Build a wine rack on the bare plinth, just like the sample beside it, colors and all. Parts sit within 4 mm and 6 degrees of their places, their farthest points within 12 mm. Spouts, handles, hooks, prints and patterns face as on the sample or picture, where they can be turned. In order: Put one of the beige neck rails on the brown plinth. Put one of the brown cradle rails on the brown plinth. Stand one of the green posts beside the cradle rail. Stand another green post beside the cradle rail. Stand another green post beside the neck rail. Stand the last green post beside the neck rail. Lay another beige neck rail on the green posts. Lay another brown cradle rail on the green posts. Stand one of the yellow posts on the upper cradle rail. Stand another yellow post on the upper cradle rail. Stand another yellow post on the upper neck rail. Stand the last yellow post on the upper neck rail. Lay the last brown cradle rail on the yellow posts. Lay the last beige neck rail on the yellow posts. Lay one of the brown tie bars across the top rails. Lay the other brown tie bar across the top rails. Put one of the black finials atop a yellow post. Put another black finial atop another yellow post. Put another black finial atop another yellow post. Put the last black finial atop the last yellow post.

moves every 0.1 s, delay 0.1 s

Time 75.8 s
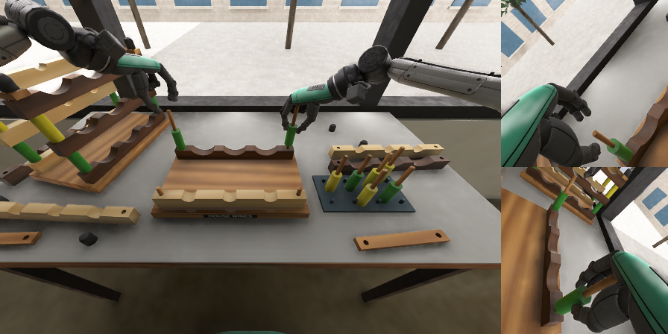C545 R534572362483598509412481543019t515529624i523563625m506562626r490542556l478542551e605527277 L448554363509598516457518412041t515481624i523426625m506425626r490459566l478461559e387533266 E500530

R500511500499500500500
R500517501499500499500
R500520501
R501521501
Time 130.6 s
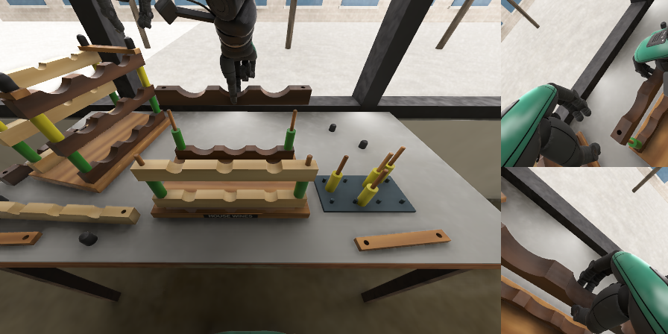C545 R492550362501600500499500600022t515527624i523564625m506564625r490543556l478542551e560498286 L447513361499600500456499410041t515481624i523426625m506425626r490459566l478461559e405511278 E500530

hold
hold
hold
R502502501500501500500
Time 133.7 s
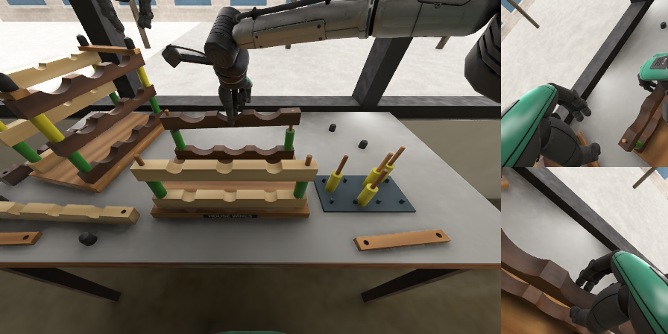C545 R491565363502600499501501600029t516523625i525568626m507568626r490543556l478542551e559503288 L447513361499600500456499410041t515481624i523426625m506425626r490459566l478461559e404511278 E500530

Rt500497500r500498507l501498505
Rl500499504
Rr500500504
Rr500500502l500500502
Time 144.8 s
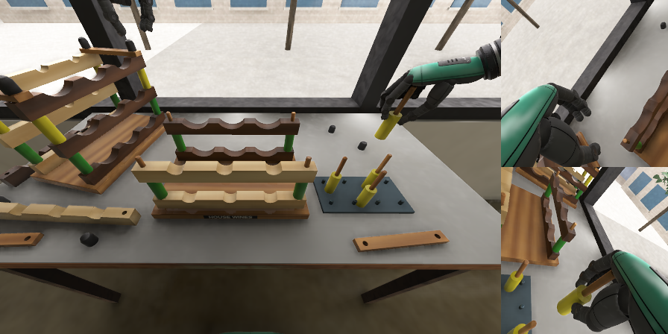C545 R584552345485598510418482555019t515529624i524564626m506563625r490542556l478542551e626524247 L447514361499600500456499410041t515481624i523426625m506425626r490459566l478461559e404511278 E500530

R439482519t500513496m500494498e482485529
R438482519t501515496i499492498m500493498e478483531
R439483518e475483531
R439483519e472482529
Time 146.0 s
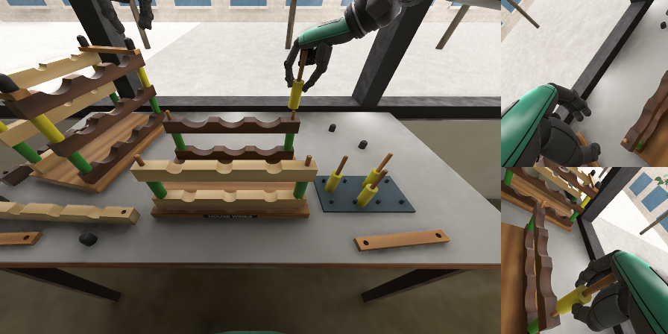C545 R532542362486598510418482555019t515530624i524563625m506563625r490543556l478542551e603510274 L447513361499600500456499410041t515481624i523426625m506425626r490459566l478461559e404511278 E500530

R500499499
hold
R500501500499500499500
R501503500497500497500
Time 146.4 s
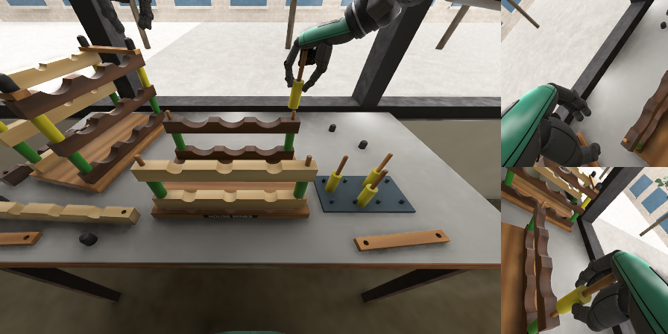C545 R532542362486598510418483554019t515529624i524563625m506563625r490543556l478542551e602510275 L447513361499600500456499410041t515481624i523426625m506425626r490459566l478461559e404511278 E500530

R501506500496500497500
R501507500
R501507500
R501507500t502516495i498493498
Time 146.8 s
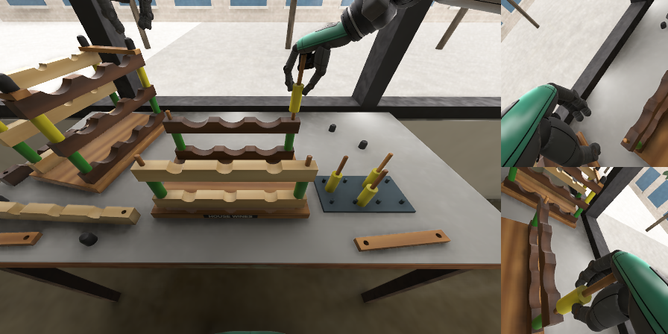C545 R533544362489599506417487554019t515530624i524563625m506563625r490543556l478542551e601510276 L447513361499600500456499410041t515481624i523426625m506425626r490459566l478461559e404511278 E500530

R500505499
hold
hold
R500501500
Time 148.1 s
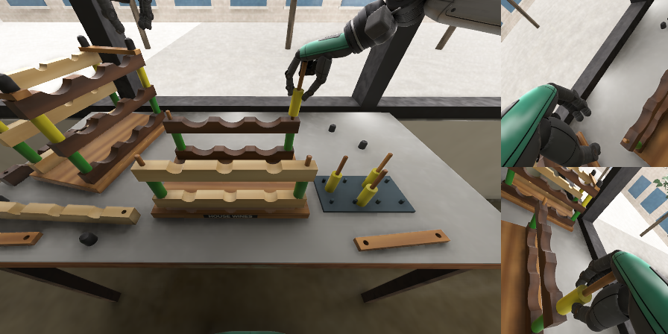C545 R534548362483598509418481554019t515530624i524564625m506563625r490543556l478542551e605514274 L447513361499600500456499410041t515481624i523426625m506425626r490459566l478461559e404511278 E500530

R501521502499500499500e500504502
R501523502t502514496i499491498m499492497e499504503
R502522502499499499500
R502526502498499499500
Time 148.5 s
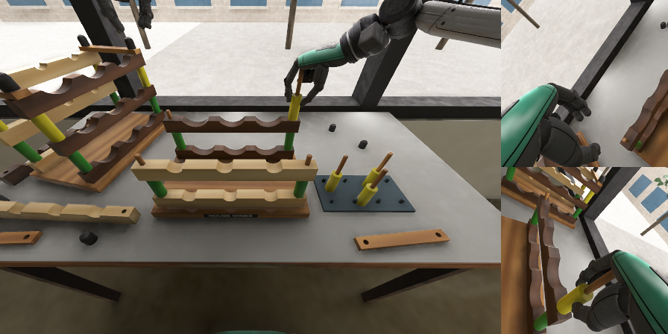C545 R534552363483598509418481554018t516531624i524565625m506563625r490543556l478542551e605515275 L447513361499600500456500410041t515481624i523426625m506425626r490459566l478461559e404511278 E500530

R502528502
R502529503
hold
hold
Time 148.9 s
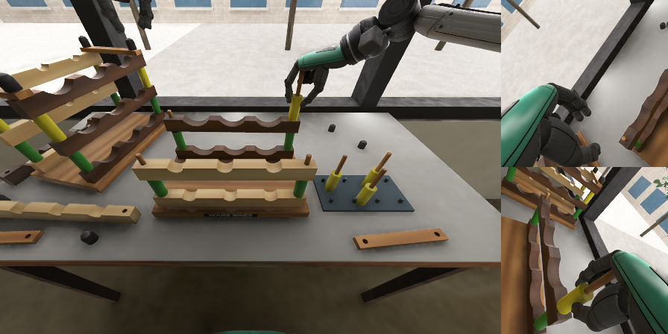C545 R534552363482598509418480554018t516530624i524564626m505563625r490543556l478542551e605516276 L447513361499600500456500410041t515481624i523426625m506425626r490459566l478461559e404511279 E500530

hold
R501515501499500499500t500507498i499496499m500496499 L498500501
R500503501t500501500i500500501m500499500 L494500495
R500501501500500500500t500499500i500501500m500501500 L486498485
R500500501t500498500i500501500m500501500 L479495474
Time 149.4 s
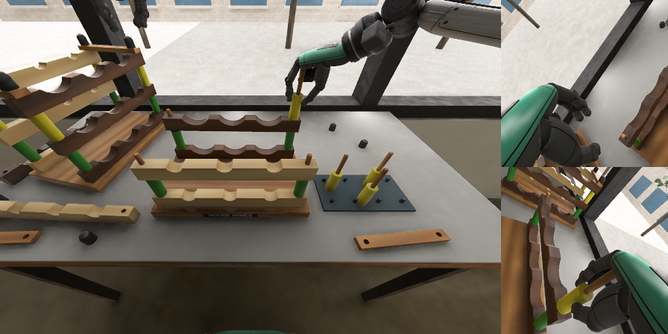C546 R534551362483598509418481554021t516529624i525566626m505564626r490543556l478542551e605515275 L445512358499600500456499410041t515481624i523426625m506425626r490459566l478461559e403511277 E500530

R500495499i500502499m500502499 L472492462
R500487499t500498500i500503500m500503500e497493500 L468492455500499500500
R500471500t500492500i499509499m500509500r500500503l500499501e495486499 L466493453
R500456499m500509500r500499503l501498505e493483499 L466493454
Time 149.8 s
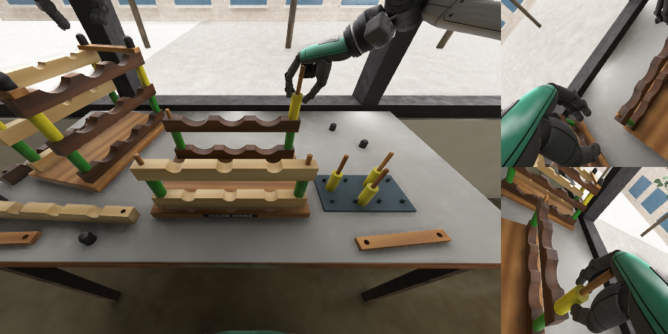C546 R534548362482598509418480554026t516527624i525569626m505567625r490543556l478542551e605515274 L433510343499600501457500410041t515481624i523426625m506425626r490459566l478461559e392514267 E500530

R502444497500502499500i499505500m501506500r500498507l500499504e491477497 L469494459499500500500
R509443493499506498500t499497500i500501500r500499504l500499502 L474496466
R523462484497515495500i500499500l500500502 L483497476
R537490475494524493500r500500502 L490498485
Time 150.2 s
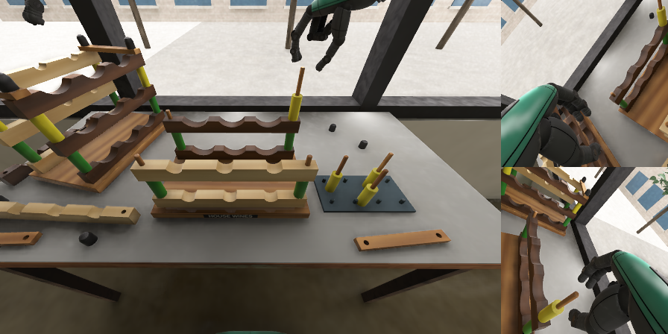C545 R536527360485598510421482559040t515520624i524575625m506574625r490541562l478540555e602506273 L422508328499600501457500410041t515481624i523426625m506425626r490459566l478461559e383518255 E500530

R546514470493527493500e531493461 L496499493
R548526469494525494500r500500502l501500502e531501461
R543530471494520495500r500500502e528512468 L500500500
R536527476495516496500e523519477
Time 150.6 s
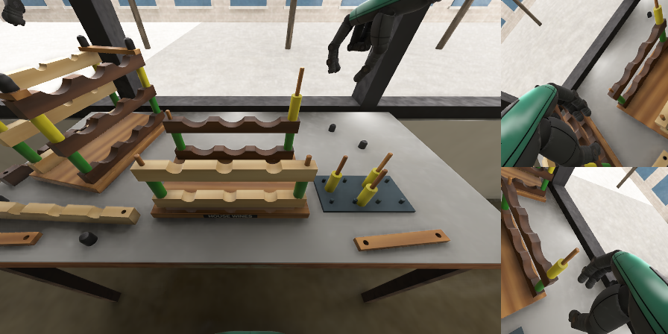C545 R556534346497600503448495585041t515519624i524575625m506574625r490541564l479540558e616505255 L420507325499600500457500410041t515481624i523426625m506425626r490459566l478461559e382519252 E500530

R526520484496511497500l500500501
R516513489498506498500r500499501
R507506494l500499501
L500501500
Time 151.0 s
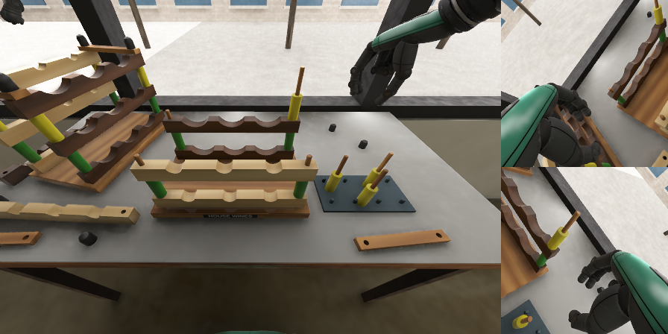C545 R564540341500600501457499590041t515519624i524575625m506574625r490540566l478540559e620509251 L420507325499600500457499410041t515481624i523426625m506425626r490459566l478461559e382519252 E500530

hold
hold
hold
R500500500 B500504497
B499511492
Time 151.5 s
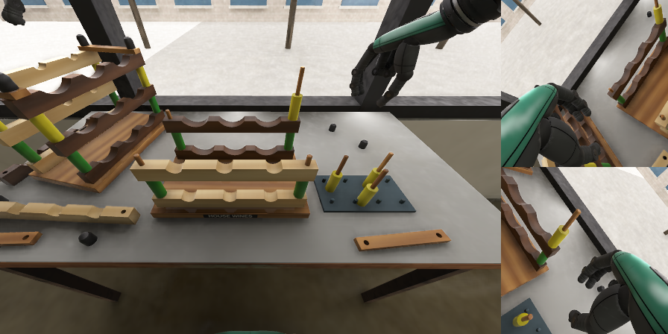C545 R564540341500600500457500590041t515519624i524575625m506574625r490540566l478539560e620509250 L420507325499600500457499410041t515481624i523426625m506425626r490459566l478461559e381519252 E500530

B498520485
B498528479
B498535473
B498542468
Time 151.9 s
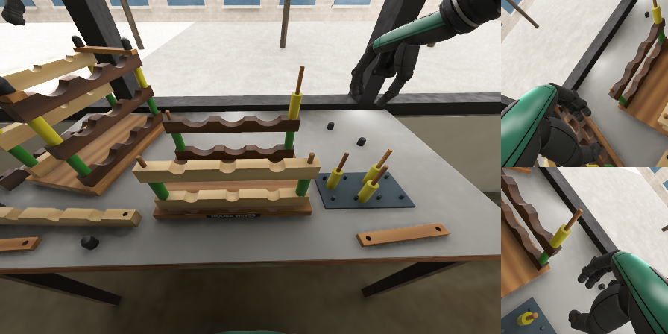C545 R564540341500600500457500590041t515519624i524575625m506574625r490540566l478539560e620510250 L420507325499600500457499410041t515481624i523426625m506425626r490459566l478461559e381519252 E500530

B497548464
B497553459
B498558456
B498561453
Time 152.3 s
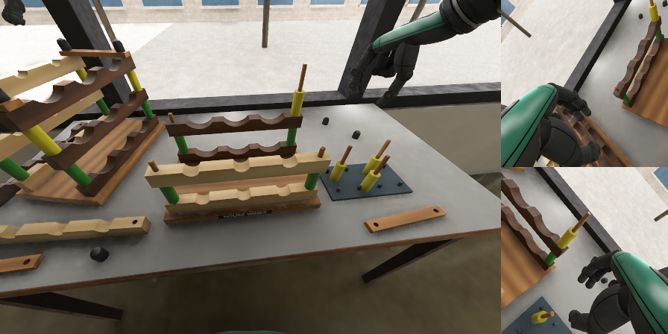C545 R564540341500600500457500590041t515519624i524575625m506574625r490540566l478539560e620510250 L420507325499600500457499410041t515481624i523426625m506425626r490459566l478461559e381519252 E500530

B497564452
B497565450
B498566450
B498565451
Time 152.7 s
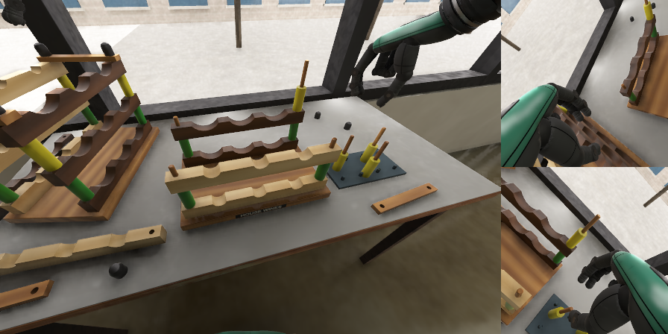C545 R564540341500600500457500590041t515519624i524575625m506574625r490540566l478539560e620510250 L420507325499600500457499410041t515481624i523426625m506425626r490459566l478461559e382519252 E500530

B497563453
B497559454
B498555457
B498550461
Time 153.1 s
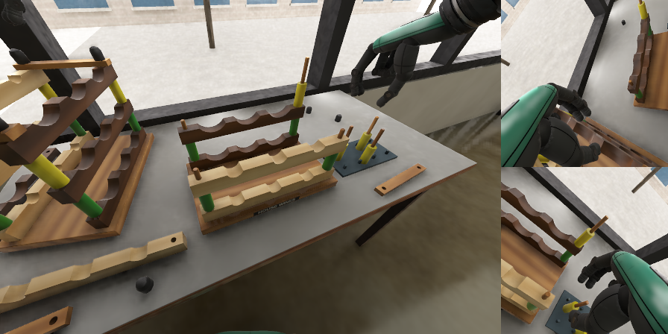C545 R564540341500600500457500590041t515519624i524575625m506574625r490540566l478539560e621510250 L420507325499600500457499410041t515481624i523426625m506425626r490459566l478461559e382519252 E500530

B497545466
B497538471
B498531477
B499523482
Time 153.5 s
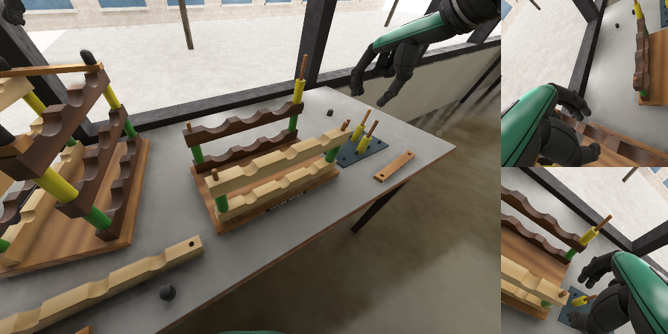C545 R564540341500600500457500590041t515519624i524575625m506574625r490540566l478539560e621510250 L420507325499600500457499410041t515481624i523426625m506425626r490459566l478461559e382519252 E500530

B499515488
B499507495
hold
hold
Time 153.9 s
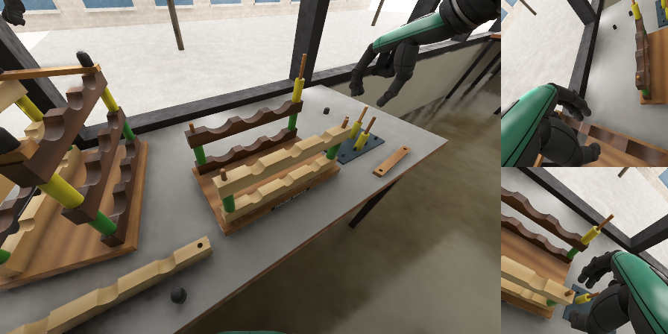C545 R564540341500600500457500590041t515519624i524575625m506574625r490540566l478539560e621509250 L420507325499600500457499410041t515481624i523426625m506425626r490459566l478461559e382519252 E500530

hold
hold
L499500500
hold
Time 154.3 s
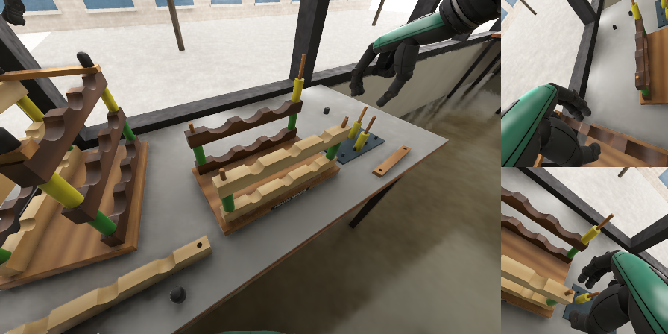C545 R564540341500600500457500590041t515519624i524575625m506574625r490540566l478539560e620510250 L420507325499600500457499410041t515481624i523426625m506425626r490459566l478461559e382519252 E500530

hold
hold
R503501504500501500500
R507504510501503500500
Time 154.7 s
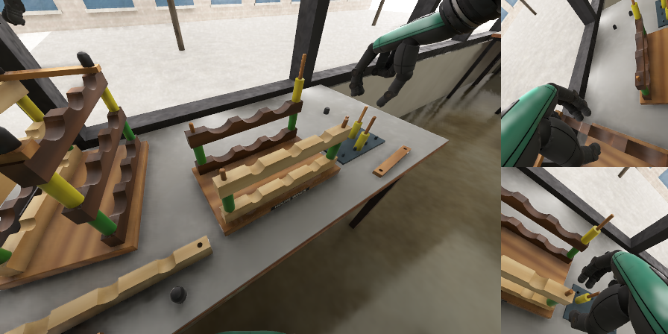C545 R564540341500600500457500590041t515519624i524575625m506574625r490540566l478539560e620510250 L420507325499600500457499410041t515481624i523426625m506425626r490459566l478461559e382519252 E500530

R514508519502506501500
R520512527502509501500
R527515536503514501500
R531518543504518501500e492499514
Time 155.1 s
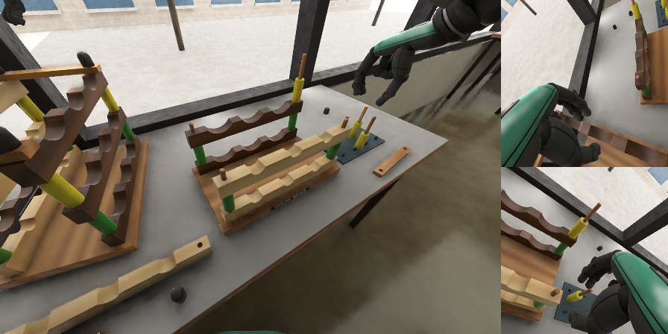C545 R571544350499600502466498594041t515519624i524575625m506574625r490540566l478539559e620510252 L420507325499600500457499410041t515481624i523426625m506425626r490459566l478461559e382519252 E500530

R533519546505520501500e490498516
R534520546506521500500e488499519
R534520546506521500500e486501521
R534520547506520500500e482502525
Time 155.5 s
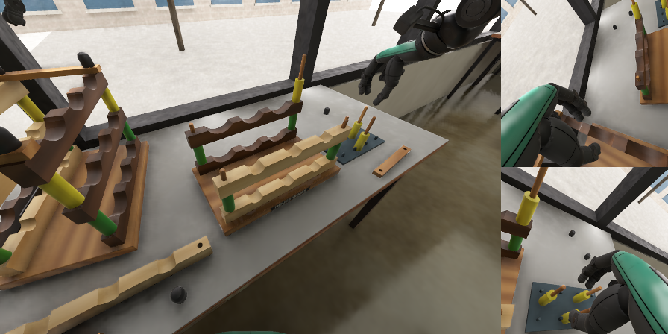C545 R584552368500600509493491599041t515519624i524575625m506574625r490540566l478539560e616510259 L420507325499600500457499410041t515481624i523426625m506425626r490459566l478461559e382519252 E500530

R533520547506518499500
R532521545505516499500
R528520540504514499500
R522518532504513499500
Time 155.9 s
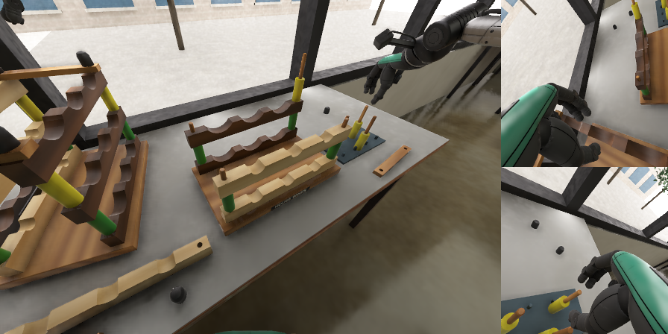C546 R598560387503599514517485597041t515519624i524575625m506574625r490540566l478539560e608512270 L420507325499600500457499410041t515481624i523426625m506425626r490459566l478461559e382519252 E500530

R514514521504510499500
R508510511503506499500
R503505504
hold
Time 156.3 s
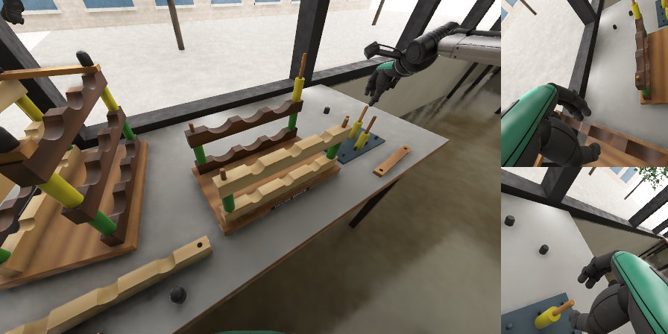C545 R603566395506598518528481594041t515519624i524575625m506574625r490540566l478539560e601517278 L420507325499600500457499410041t515481624i523426625m506425626r490459566l478461559e382519252 E500530

hold
R500504500500501500500t500502500i500498500m500497500
R501510499i500499500m500498499
R501517499499501500500t500508499i500496500m500496499r500501498l501501499
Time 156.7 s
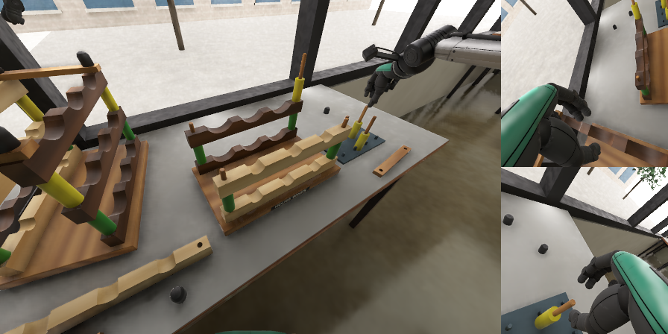C545 R604567395506598518529481594038t515520624i524574625m506573625r490540566l478539560e601517278 L420507325499600500457499410041t515481624i523426625m506425626r490459566l478461559e382519252 E500530

R501521499t500500501i500500501m500499500r500501500l501500500
R500523500t500505500i500497500m500497500r500500499l500500499
R501523500t500499501i500499500m500501501r500500501l500500501e502513501
R500523500t500499500e502514501
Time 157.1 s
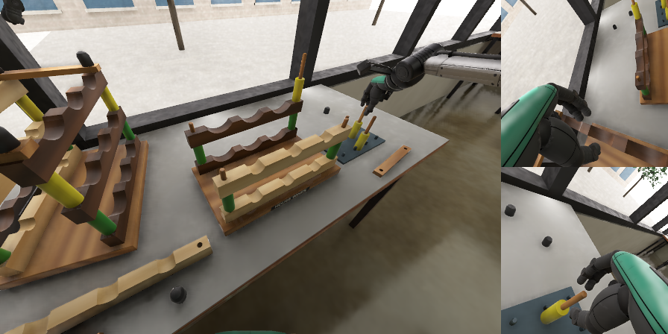C545 R604575395506598517529482594032t515524624i524571626m506570625r490540565l479539559e601520279 L420507325499600500457499410041t515481624i523426625m506425626r490459566l478461559e382519252 E500530

R501523499m500501500
R500524499
R500523500
R499519500
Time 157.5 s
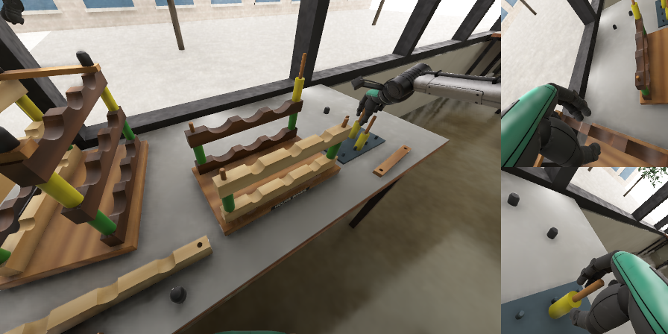C546 R604585394506598517529482594034t515522624i524571626m506571625r490541566l479539560e601525280 L420507325499600500457499410041t515481624i523426625m506425626r490459566l478461559e382519252 E500530

R500513500
R500507500
hold
hold
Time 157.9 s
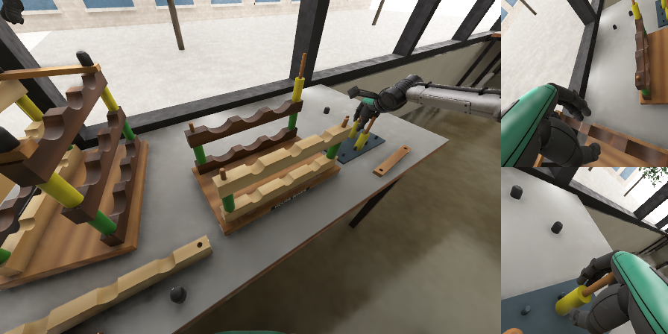C546 R604590395506598517529482594034t515522624i524571626m506571625r490541566l479539560e601528280 L420507325499600500457499410041t515481624i523426625m506425626r490459566l478461559e382519252 E500530

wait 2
Rt500503500i500497500m500498500
Rt500505500i500495500m500495500
Rt500505500i500494500
Rt500505500i500494500m500495500
Rt500504500i500494500m500495500
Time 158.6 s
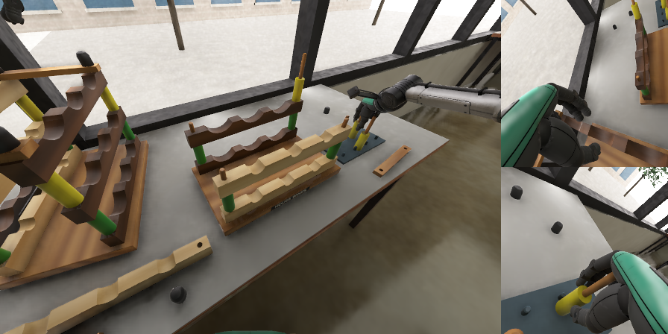C546 R604590395506598517529482594025t515526624i524566626m506567625r490541566l479539560e601528281 L420507325499600500457499410041t515481624i523426625m506425626r490459566l478461559e382519252 E500530

Rt500499500i500499500m500495500
Rt500503499i500497499m500499499
Rt501510497i499495498m500498498r500500498l500500498
Rt501514496i499494498m500497498r500500497
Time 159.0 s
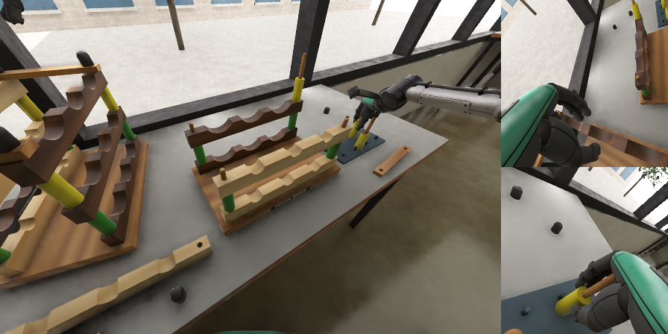C545 R604590395506598517529482594022t515526625i524563626m506563625r490541566l479539560e601528281 L420507325499600500457499410041t515481624i523426625m506425626r490459566l478461559e382519252 E500530

Rt501512497r500500497l501500497
Rm500496499r500500497
Rr500500497l501501498
Rt501512497i499494498r500500497l501500498
Rr500500497l500500498
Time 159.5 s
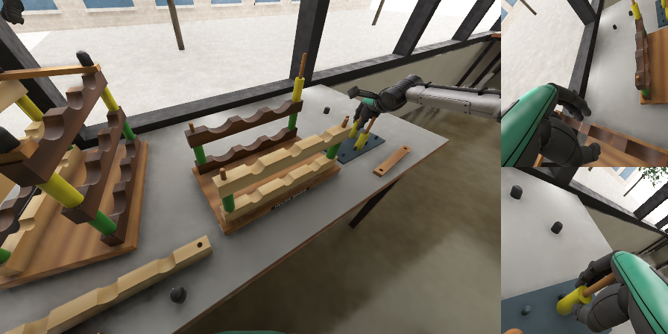C546 R604590395506598517529482594020t515529624i524563625m507564625r490540561l479540556e601528281 L420507325499600500457499410041t515481624i523426625m506425626r490459566l478461559e382519252 E500530

R500498499i499493498m499495498l500500498
R500493499t502512497r500501497l500500498
R500485500t502513497l500501498
R497472499l500501498
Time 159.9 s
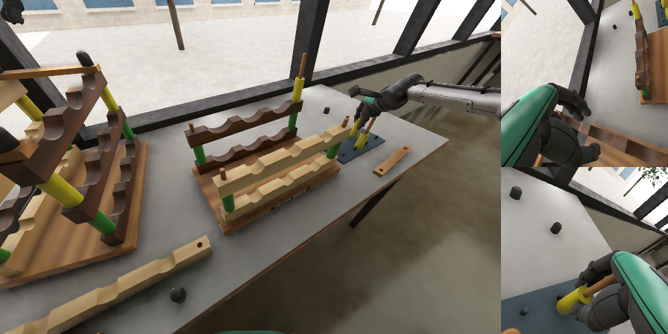C546 R604588394506598517529482594019t515529624i524563625m506563625r490541558l479540553e601527280 L420507325499600500457499410041t515481624i523426625m506425626r490459566l478461559e382519252 E500530

R493460497500498500500r499501498e504482494
R485448494500497500500l500501499e504474491
R477444491500496500500t501514496i498492498m500494498r500501499
R466447487500496500500r500502499
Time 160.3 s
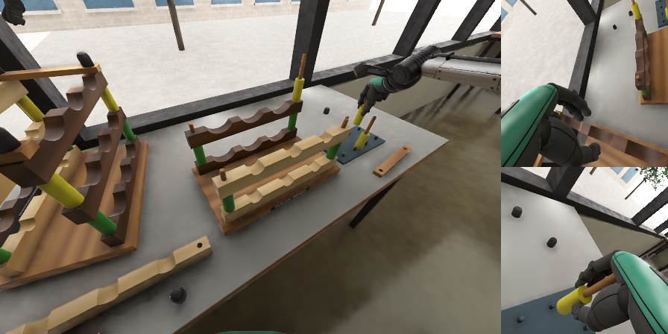C545 R600572393506598517527482595019t515529624i524563625m506564625r490542556l478541551e602521278 L420507325499600500457499410041t515481624i523426625m506425626r490459566l478461559e382519252 E500530

R458454484500495500500t502515496
R451460482500495500500e499477492
R447465481500495500500e496478494
R445470480500495500500e493480497
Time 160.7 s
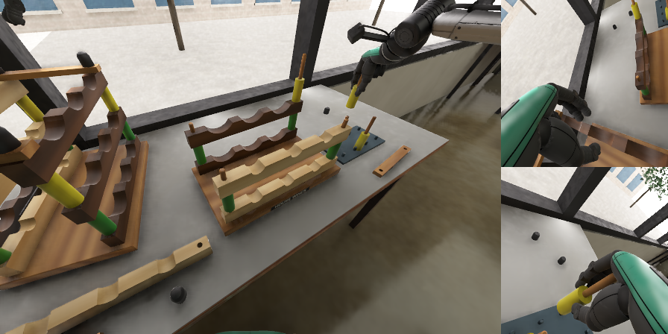C546 R582554387505598518520481596019t515529624i524563626m506563625r490543556l478542551e604511274 L420507325499600500457499410041t515481624i523426625m506425626r490459566l478461559e382518252 E500530

R443472479500495500500
R442477478499495500500
R441480478499494500500e486484502
R440484478499494500500e484485503
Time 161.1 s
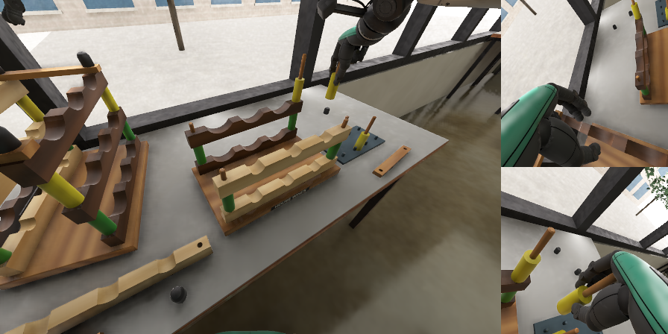C545 R559543379504598518514481597019t515529624i524563626m506563625r490543556l478542551e601504273 L420507325499600500457499410041t515481624i523426625m506425626r490459566l478461559e382519252 E500530

R439487478500495501500e481484504
R439490478500495501500
R439493477500495500500
R438496477500495500500t501514496i499491497
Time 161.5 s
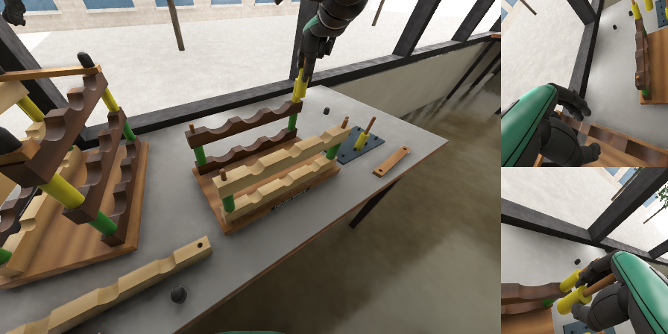C545 R531539369502598519505481598019t515529624i524563626m506563625r490543556l478542551e591497276 L420507325499600500457499410041t515481624i523426625m506425626r490459566l478461559e382519252 E500530

R438498477500495500500e470489508
R438499478500495500500e467489507
R438499477500495500500e464490507
R438500477499495501500e463493507
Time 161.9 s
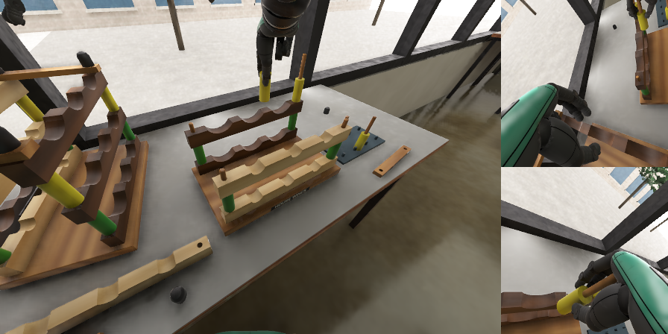C545 R509538361501598519499481598019t515529624i524562625m506563625r490543556l478542551e581494278 L420507325499600500457499410041t515481624i523426625m506425626r490459566l478461559e382519252 E500530

R439499477499496501500e461494506
R439501477500496501500e457497506
R440501477e456498503
R446504479500497500500e459501502
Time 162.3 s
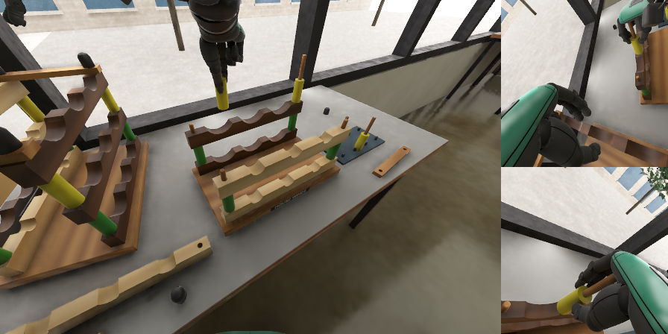C545 R484538352500598518494482598019t515529624i524562625m506563625r490543556l478542551e565491281 L420507325499600500457499410041t515481624i523426625m506425626r490459566l478461559e382519252 E500530

R455504483500497500500e464501500
R470507489500497500500e477503500
R484507493
R494505497
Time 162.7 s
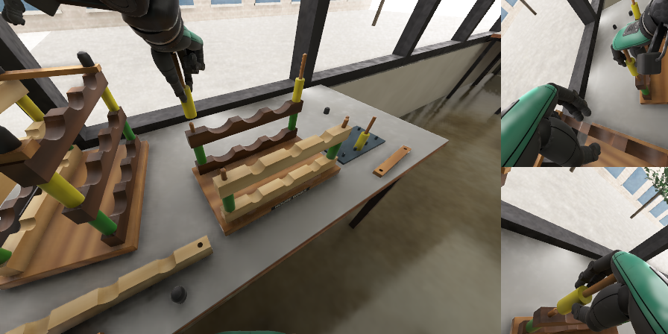C545 R468540346500598518491482598019t515529624i524562625m506563625r490543556l478542551e551492281 L420507325499600500457499410041t515481624i523426625m506425626r490459566l478461559e382518252 E500530

hold
hold
hold
R502502501497500501500
R503506502495500501500
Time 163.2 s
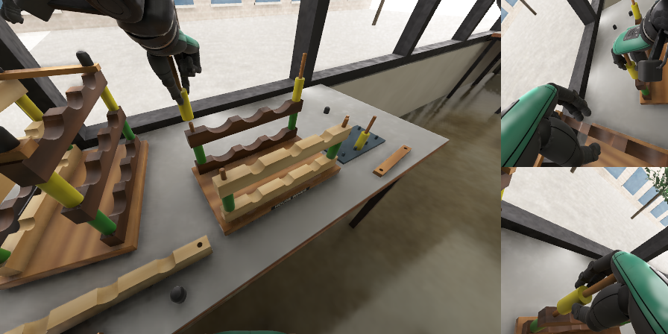C546 R467541345499598518490482598019t515529624i524562625m506563625r490543556l478542551e550492282 L420507325499600500457499410041t515481624i523426625m506425626r490459566l478461559e382518252 E500530

R503507502
R501507500498500500500
R500507500
R500506499
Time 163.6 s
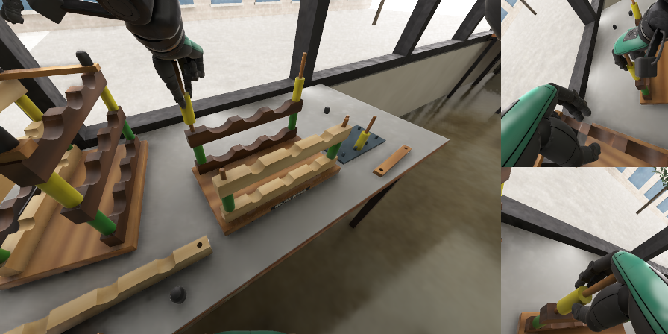C546 R467544346498599513491487599019t515529624i524562625m506563625r490543556l478542551e550494283 L420507325499600500457499410041t515481624i523426625m506425626r490459566l478461559e382518252 E500530

R500504500
hold
hold
hold
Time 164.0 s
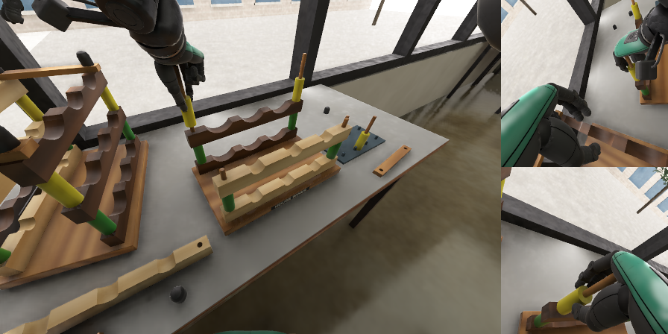C546 R467546346498599513491487599019t515529624i524562625m506563625r490543556l478542551e550495283 L420507325499600500457499410041t515481624i523426625m506425626r490459566l478461559e382519252 E500530

R501501499504500500500
R501502498507500501500
R501501498506500501500
R501502500503500500500
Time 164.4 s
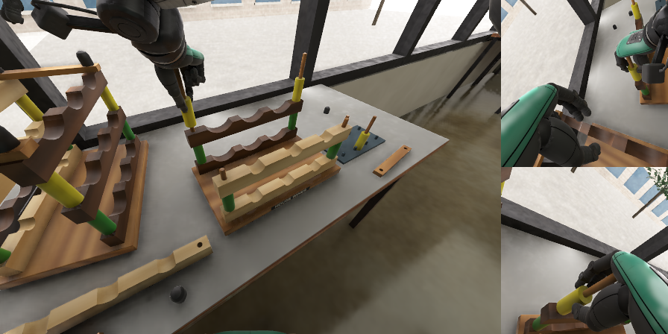C546 R467546345498598519491481598019t515529624i524562625m506563625r490543556l478542551e551494283 L420507325499600500457499410041t515481624i523426625m506425626r490459566l478461559e382519252 E500530

R500505501
R500510501500500499500
R501515501499500499500
R501519502
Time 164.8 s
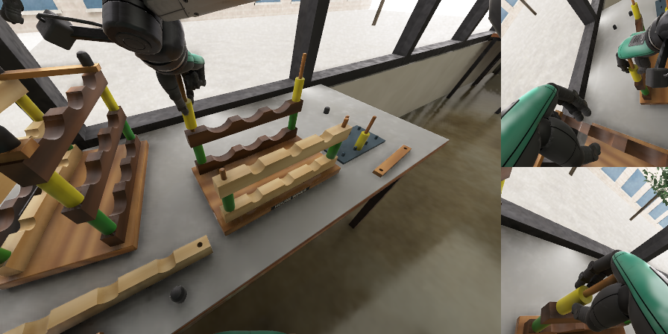C545 R468548346498598520490480597019t515529624i524562625m506563625r490543556l478542551e551494283 L420507325499600500457499410041t515481624i523426625m506425626r490459566l478461559e382519252 E500530

R501521502e499505503
R501522502499500499500e497504502
R502521501
R502524502
